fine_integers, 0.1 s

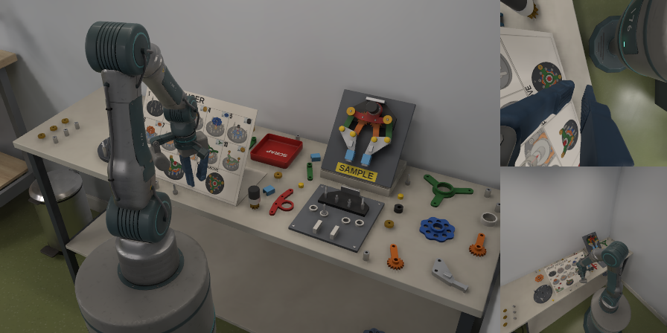R 311 131 941, 1 -2 -100, -95 33 -2, 17. Base. Camera -491 -879 1911, 58 56 -59, 67 -74 -5
31065,13146,94117,-18231,25573,-350,1730,0,0,0

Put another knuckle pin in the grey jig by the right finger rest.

30288,19010,93800,-16082,26911,-75,1731,-4,0,1
